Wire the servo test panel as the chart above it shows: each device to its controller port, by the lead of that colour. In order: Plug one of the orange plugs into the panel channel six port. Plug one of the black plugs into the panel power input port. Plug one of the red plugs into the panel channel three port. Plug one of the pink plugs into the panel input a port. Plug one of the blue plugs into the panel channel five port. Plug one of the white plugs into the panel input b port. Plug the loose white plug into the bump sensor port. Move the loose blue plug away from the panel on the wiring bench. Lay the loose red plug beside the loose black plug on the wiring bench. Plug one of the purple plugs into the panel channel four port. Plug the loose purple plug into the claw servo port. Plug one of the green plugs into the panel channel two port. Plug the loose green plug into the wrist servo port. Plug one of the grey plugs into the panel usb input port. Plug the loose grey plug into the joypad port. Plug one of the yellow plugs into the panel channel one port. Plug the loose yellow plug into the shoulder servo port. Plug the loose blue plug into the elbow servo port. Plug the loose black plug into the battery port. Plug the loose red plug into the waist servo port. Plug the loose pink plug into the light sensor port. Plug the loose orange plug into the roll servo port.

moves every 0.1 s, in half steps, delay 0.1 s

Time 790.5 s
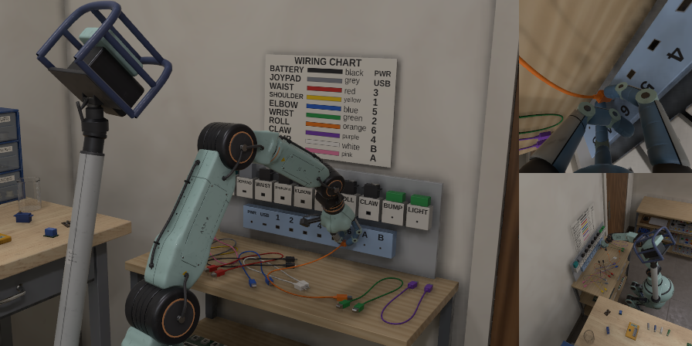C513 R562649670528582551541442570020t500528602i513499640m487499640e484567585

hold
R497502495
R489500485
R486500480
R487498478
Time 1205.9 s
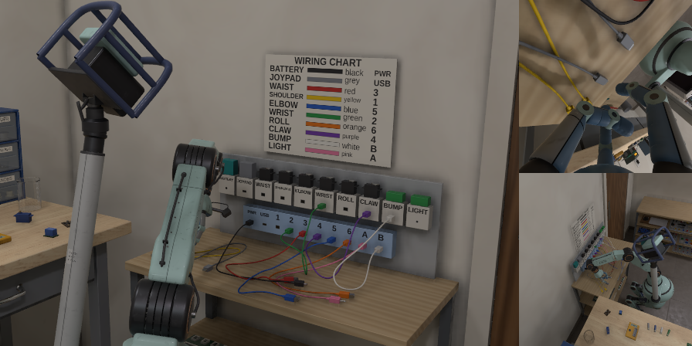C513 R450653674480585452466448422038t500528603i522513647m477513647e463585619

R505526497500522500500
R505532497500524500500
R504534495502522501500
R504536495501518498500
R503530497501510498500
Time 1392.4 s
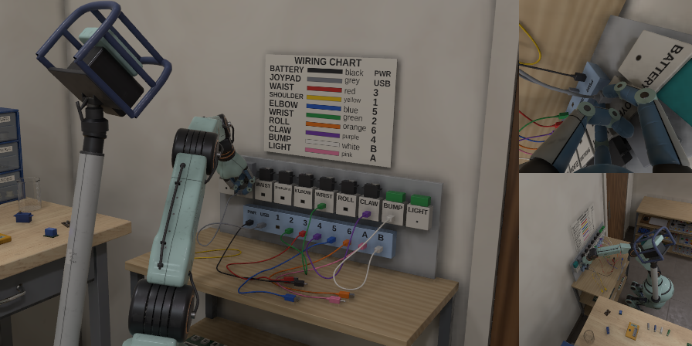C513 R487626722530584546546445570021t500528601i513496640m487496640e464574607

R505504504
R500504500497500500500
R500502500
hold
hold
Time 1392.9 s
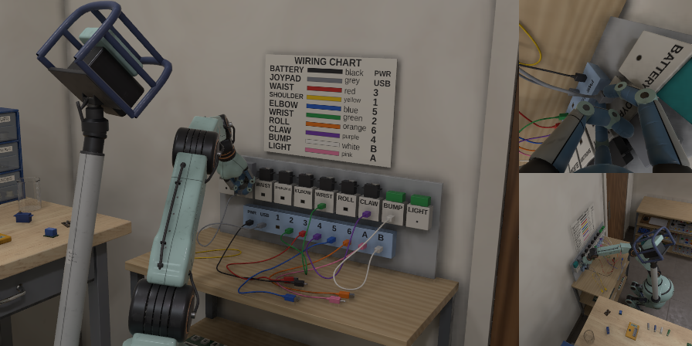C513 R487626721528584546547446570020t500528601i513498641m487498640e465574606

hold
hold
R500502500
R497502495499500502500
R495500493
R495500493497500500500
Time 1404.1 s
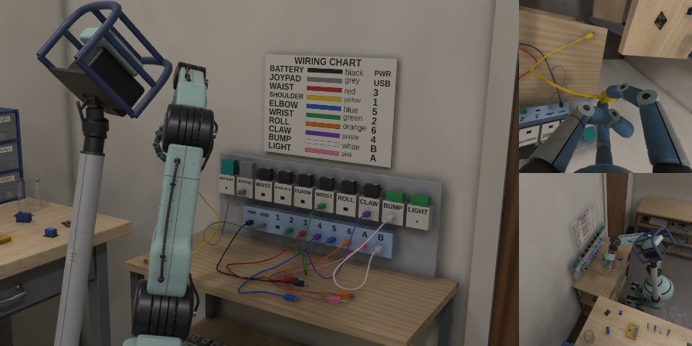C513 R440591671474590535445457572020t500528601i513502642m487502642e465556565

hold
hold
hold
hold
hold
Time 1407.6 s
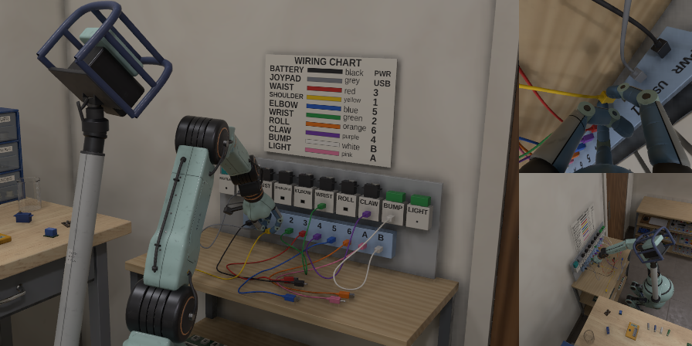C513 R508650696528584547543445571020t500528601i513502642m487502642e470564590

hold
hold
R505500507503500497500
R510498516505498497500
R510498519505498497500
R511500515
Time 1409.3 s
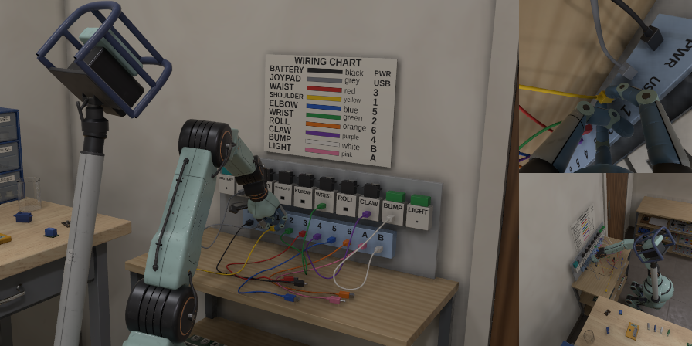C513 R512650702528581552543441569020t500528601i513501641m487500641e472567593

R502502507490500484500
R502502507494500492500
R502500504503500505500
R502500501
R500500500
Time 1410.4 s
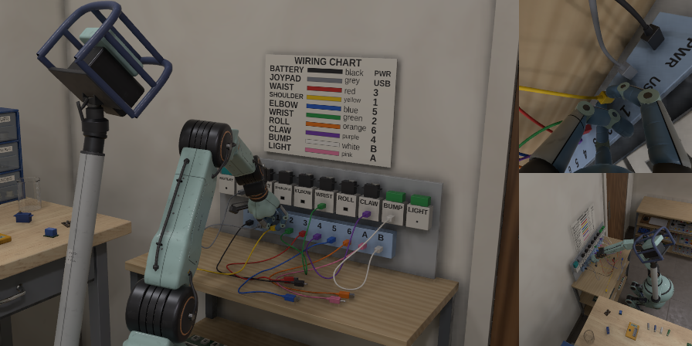C513 R512650703530581550541441570025t500528602i516504640m484503640e472567594

Rt500499499i508507502m492507502
Rt500499499i503505505m497505505
Rt500499499i497502504m503502504
Ri495500503m505500503
Ri497500503m503501503
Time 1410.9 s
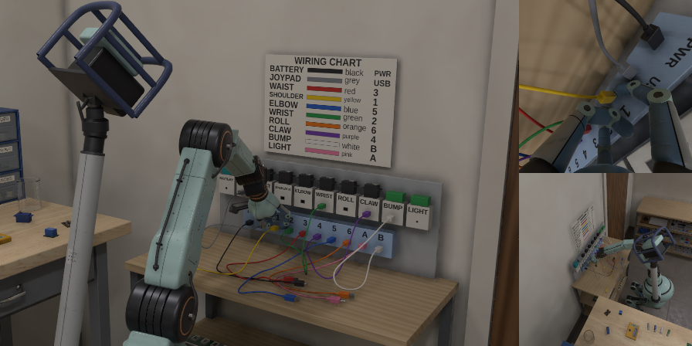C513 R512650703530581550541441570034t500528601i522511644m479511643e472567594

Rm500501503
Rt500501501
Rt500501502m500500501
R500500497
R494500489
R487500481499500502500
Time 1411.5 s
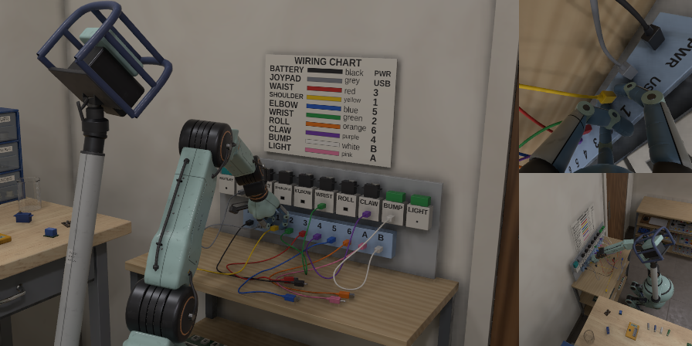C513 R512650702530581550541441570034t500529603i520511647m480511647e471567593

R483502477493502508500
R484502478491502513500
R492502488
R498500496497500503500
hold
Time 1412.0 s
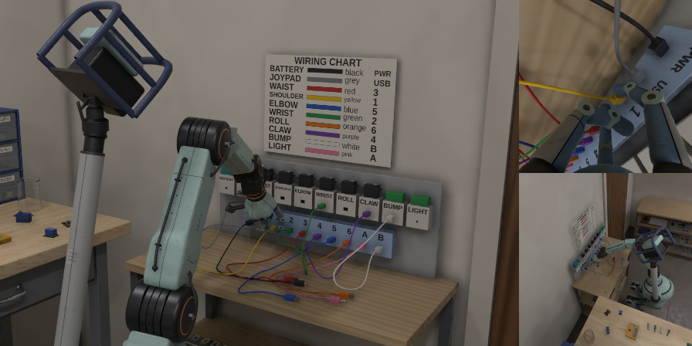C513 R508650697525585546546447572034t500529603i520511647m480511647e471565591

hold
Ri492496500m508495500
Ri491495500m509495500
Ri491495500m509495500
hold
hold
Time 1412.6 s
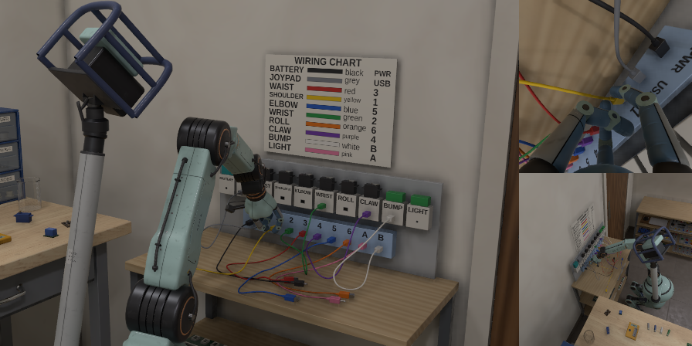C513 R508650697525585546546448572023t500529603i513507647m487507647e471565591

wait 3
Rt500500499
Rt500499498
hold
hold
R502500504
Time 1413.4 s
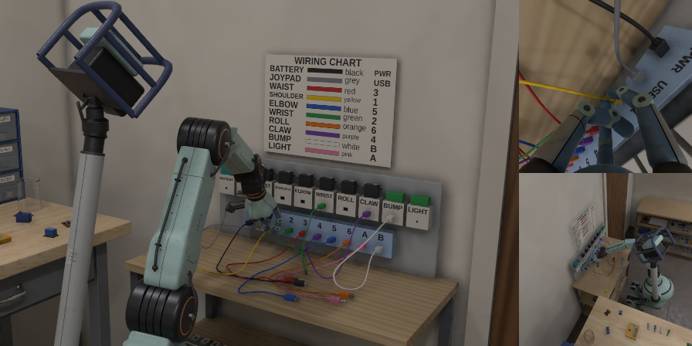C513 R508650697525585546546448572018t500528601i510506647m490506647e471565591

R506502508t500501501
R508502509
R508500512
R510496513t500500501i499503500m501504501
R510496516501502498500i498507500m501509501
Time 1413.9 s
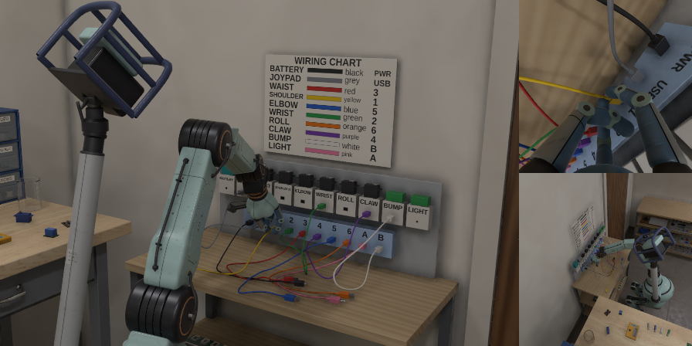C513 R510650699525586545546448572017t500529602i511501646m490500645e472567593

R511498518t500500499i498513501m501515502
R513498519t500499498i499517502m499518503
R511494518i501518504m496520505
R508496515i502519505m495521505
R510498516
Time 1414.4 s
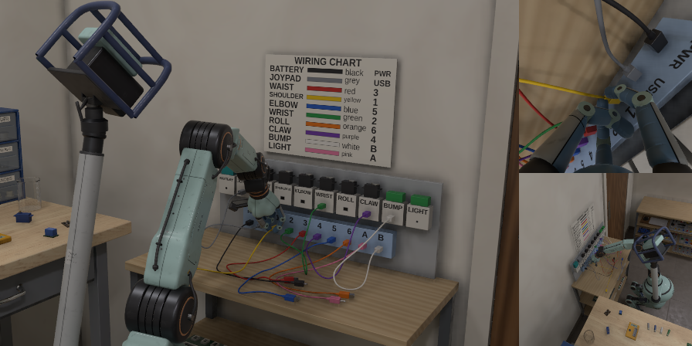C513 R511650701525586545546449572016t500527600i510501645m489501645e472568595

R508500515
R503500505
R497496495
R494492489
R490490487t500501502i500500499m502500500
R495494490t500501500i499495498m506489497
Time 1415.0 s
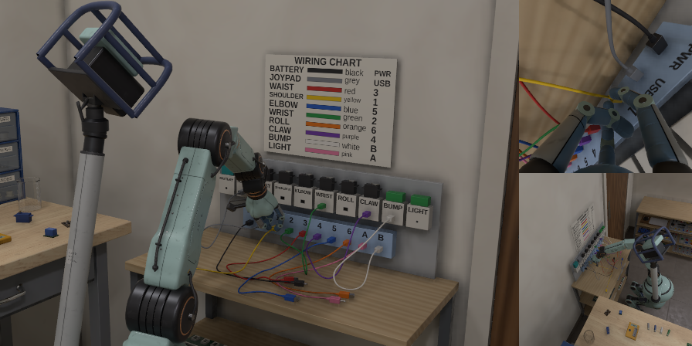C513 R509649698526585546546448572028t500527601i511512648m485517649e471565591

R498498496t500500499i499490497m509482494
Ri499496499
Ri499500500m504494497
Rt500500501i509507501m494504501
Ri508506500m493507500
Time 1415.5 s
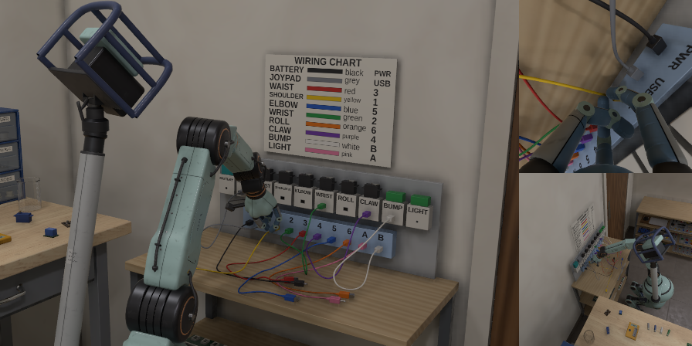C513 R509649697526585546546447572015t500528600i511506646m493500644e471565591

Rt500501502i509506500m493508501
Ri508505500m491508501
Rm489508502
hold
Rt500500499
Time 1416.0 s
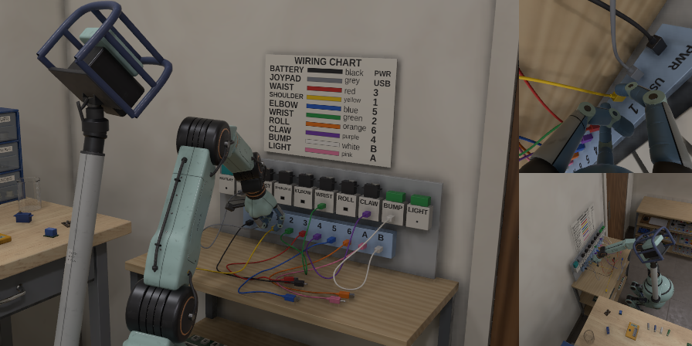C513 R509649697526585546546447572036t500528602i522513646m479512646e471565591

Rt500499498
hold
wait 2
R495492493t500500501
R489480482500498500500t500501502
R474466469500492500500
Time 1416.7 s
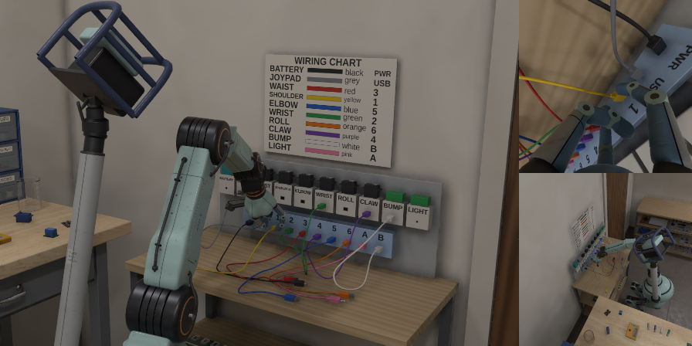C513 R508648696526585546546448572038t500528601i523513646m477513647e470564588

R460460460500486500500
R442460458498472499500
R426466457497460500500
R418470461499452502500
R415472464499448502500
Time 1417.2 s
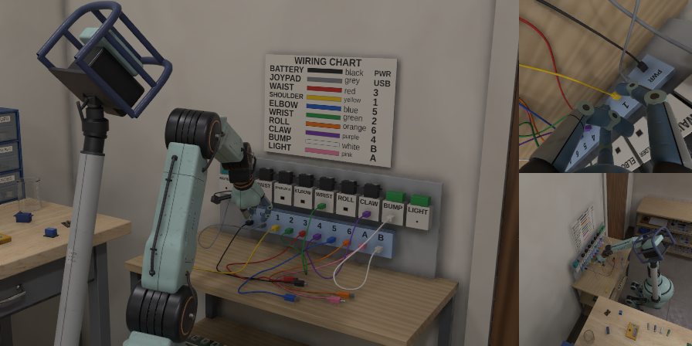C513 R493638685515585551526447581038t500529602i523513646m477513647e465557572

R412472464499446502500
R412474464500446500500
R415478467500446500500
R415484469499444502500
R420498479499444502500
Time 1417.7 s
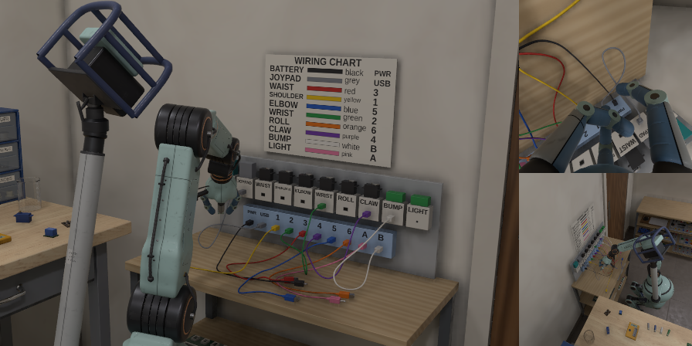C513 R469631675490585552484447584038t500529602i523513646m477513647e463555560

R425516488499446502500
R429530494499448502500
R430536498500446500500
R433538501502446501500
R432540502500446503500
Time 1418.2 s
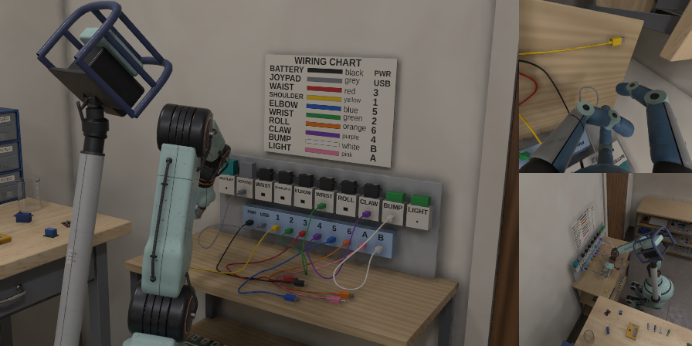C513 R448637672467586540445448565038t500529602i523513646m477513647e464556567

R435540502499448502500
R436542500500450500500
R449544501502462501500
R466546500502474501500
R483536501
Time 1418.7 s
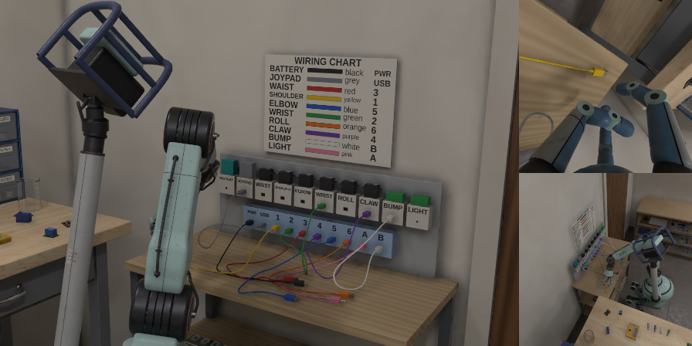C513 R432649671453585522423448536038t500529602i523513646m477513647e464559580

R494524500500496500500
R500512500
hold
hold
R500500500
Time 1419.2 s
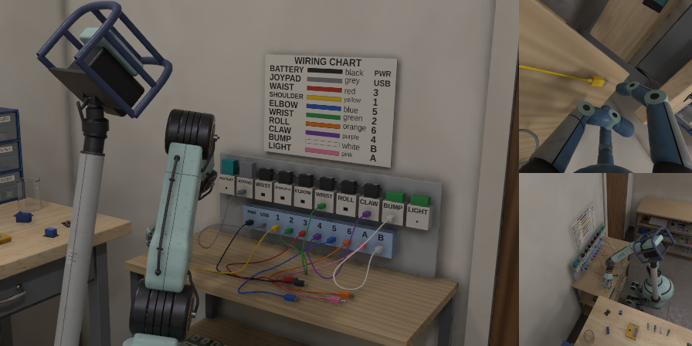C513 R431654672452585521421448533038t500529602i523513646m477513647e464560582

R500504500
R503518503500496500500
R506532505500492500500
R506542508499490502500
R508548507500492500500
R505538504500496500500
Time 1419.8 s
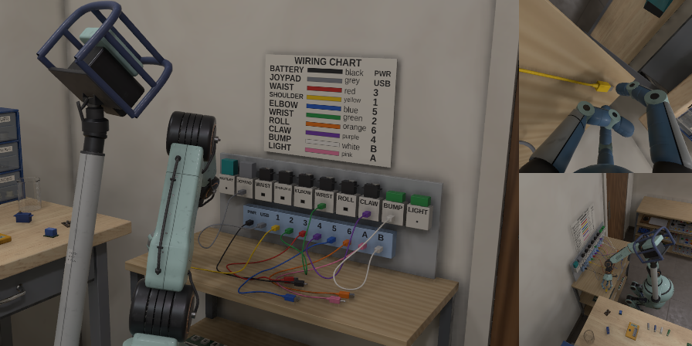C513 R432661673451585517420448529038t500529602i523513646m477513647e465563589

R502526501
R500514500
hold
hold
R500500500
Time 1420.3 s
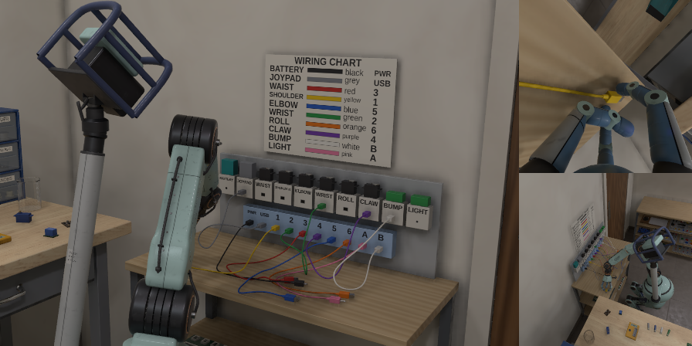C513 R432666673450585517419448528038t500529602i523513646m477513647e465564591

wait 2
Ri492495501m508495501
Ri483490492m517490492
Ri483490492m517490492
Ri483491490m517490490
Ri483493489m517493489
Ri482496489m518496489
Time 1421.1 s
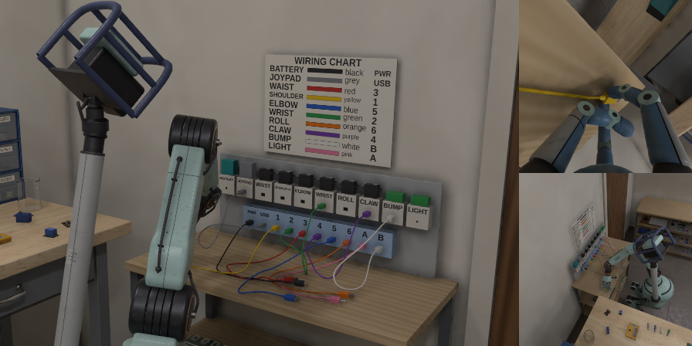C513 R432666673450585517419448528022t500529602i513504643m486504643e465564591

Ri482498490m518498490
Rt500500499
Rt500499498
hold
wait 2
R500492500
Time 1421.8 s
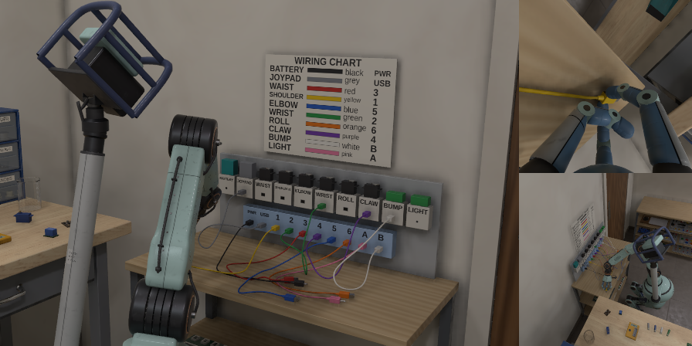C513 R432666673450585517419448528020t500528600i513502642m487502642e465564591

R501480498
R506464500500504500500
R514454499500510500500
R530454496500524500500
R545460494500536500500
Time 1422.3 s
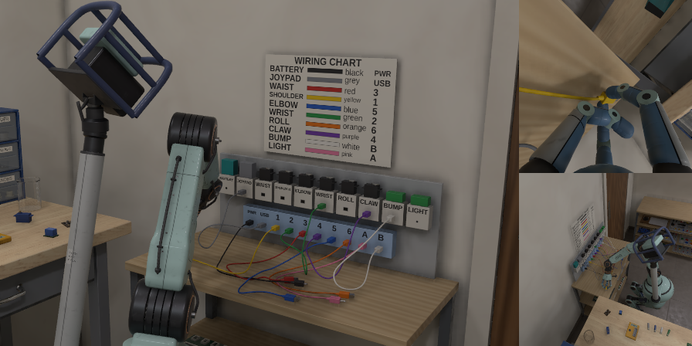C513 R434658673452585520421448533020t500527600i513502642m487502642e465561584

R558462494502544501500
R563464494502550501500
R565466495500552500500
R565466495500552500500
R563468494500552500500
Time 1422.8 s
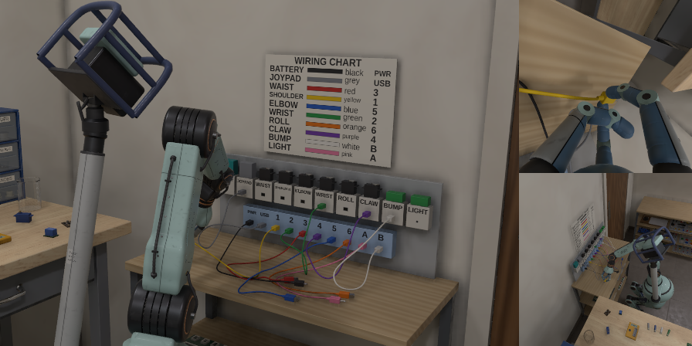C513 R451648672464584540444446563020t500528600i513502642m487502642e464556569

R564468497500552500500
R568466503500552500500
R572466512500552500500
R574468521501552498500
R579468528501552498500
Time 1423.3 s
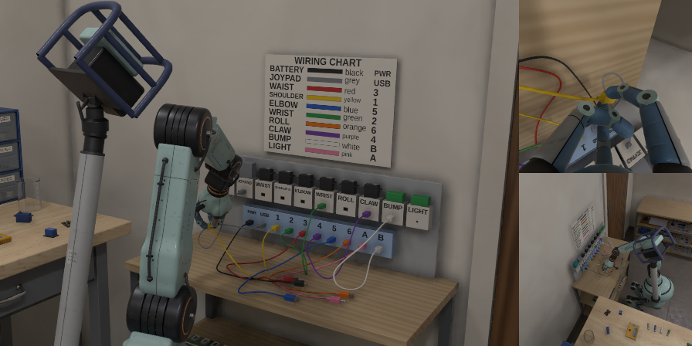C513 R468639673484584552477446581020t500527600i513502642m487502642e463555562

R582468531501552498500
R585468533501554498500
R583468535501552498500
R582468536501552498500
R579470537501550498500
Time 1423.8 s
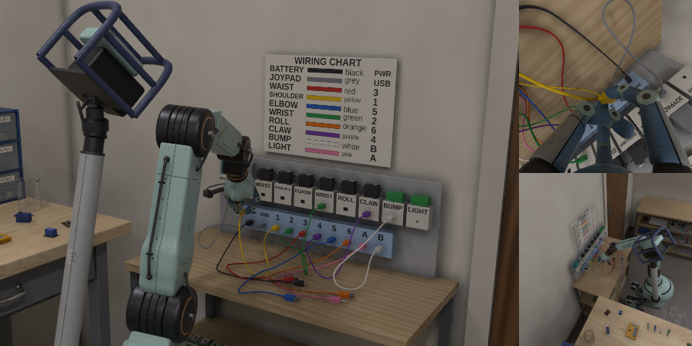C513 R491630682510583554518445581020t500528600i513502642m487502642e464556567

R572476539501544498500
R561490539501532498500
R545504536500518497500
R527508526500510497500
R513508516
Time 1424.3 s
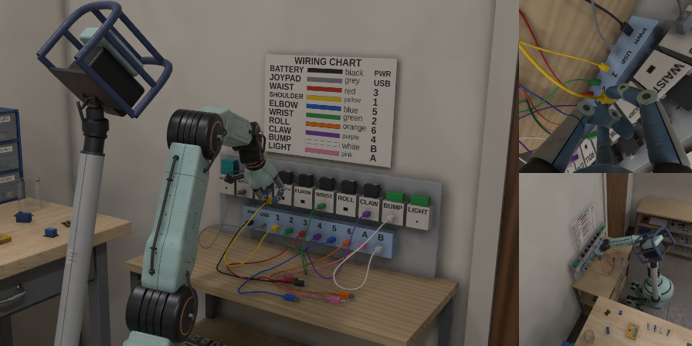C513 R510626692528583548544444570020t500527600i513502642m487502642e468560580

R505504510
hold
hold
hold
hold
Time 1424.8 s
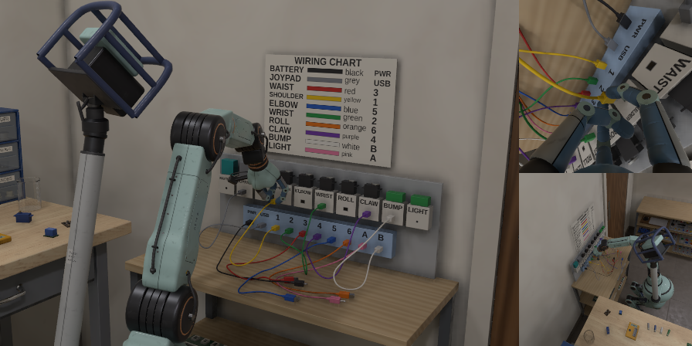C513 R512627695530583548545444569020t500528600i513502642m487502642e469561583

R505500510501498498500
R510500516504498498500
R511500518504500498500
R510500516
R510500513
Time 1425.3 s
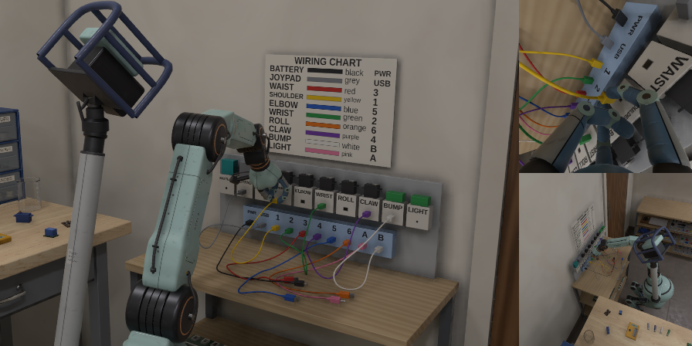C513 R513626698530581550544442568020t500527600i513502642m487502642e470562586

R508500512
R508500512
R508500512
hold
hold
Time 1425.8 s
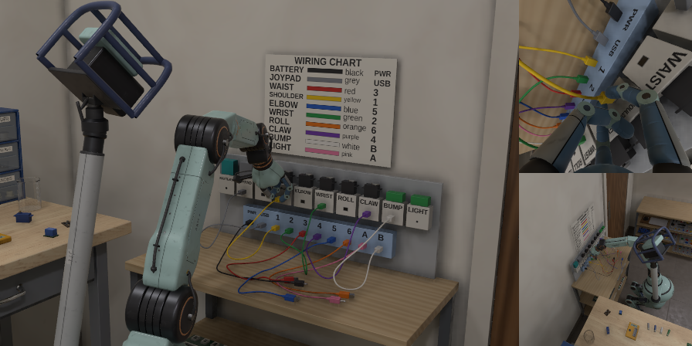C513 R515626701530581549544442569020t500528600i513501641m487501641e470564588

hold
hold
Rt500501503i507505499m493505499
Ri507506499m493506499
Rt500500499i507506499m493506499
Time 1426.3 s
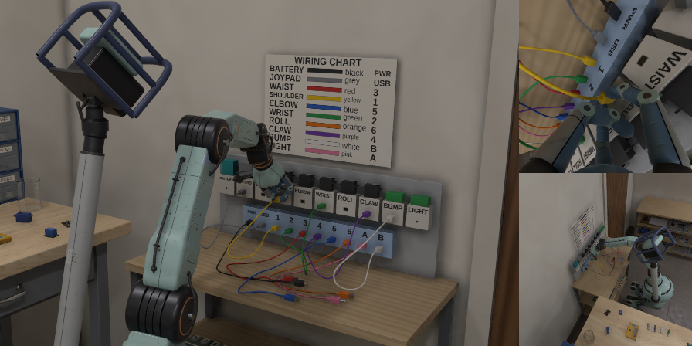C513 R515626701530581550544442568025t500528602i516503640m484504640e470564588

Ri508507499m492507499
Ri505506504m495506504
Ri500503504m500503504
Rt500500501i496500503m505500503
Ri496500503m504500503
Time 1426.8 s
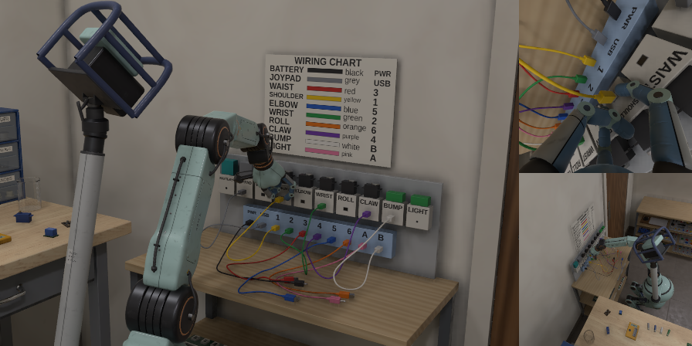C513 R515627701530581550544442568034t500528600i521510643m478511643e471564588

Rt500500502i499501503m502501503
hold
hold
hold
R494500489
R486500480497498500500
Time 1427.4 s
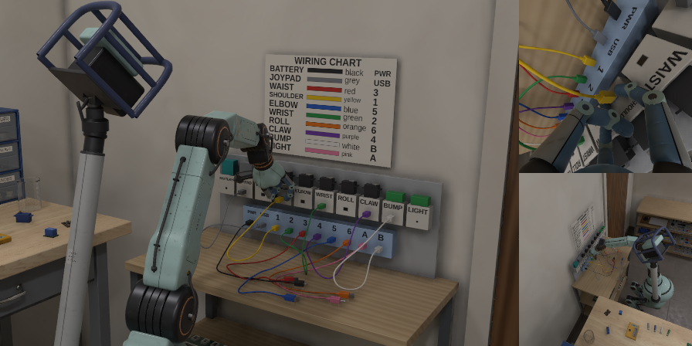C513 R515627701530581550544442568033t500528602i520511646m480512646e470563587

R481502476492498503500
R484504478489498506500
R492504488492498506500
hold
hold
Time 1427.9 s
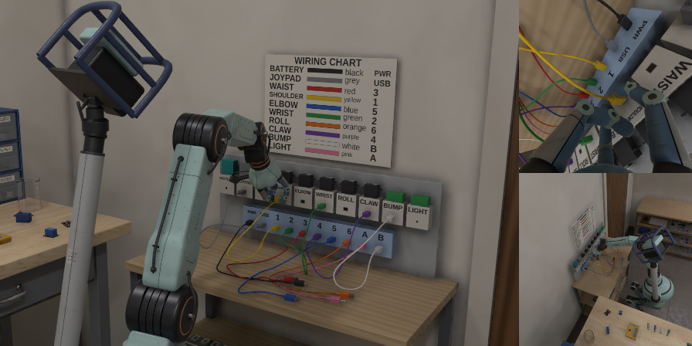C513 R512627696527585545545447572033t500528602i520511646m480511646e470562586

hold
Ri492496501m508495501
hold
Ri491495500m509495500
hold
